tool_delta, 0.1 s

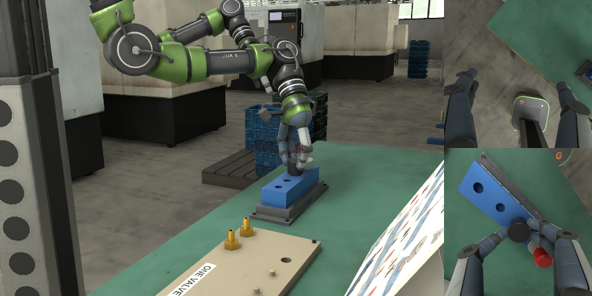R 158 302 983, 1 100 0, -32 1 95, 29, tips 0 -23 144, 12 22 146, -12 24 146. L 121 178 1344, 37 93 7, 9 4 -100, 126, tips 0 75 145, 12 -74 147, -12 -74 147. Base. Camera 397, -1 26 97, 100 3 0

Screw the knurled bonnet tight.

R500499500500500497485t500504499i500497499m500496499 L500500500500500500500 B500500500
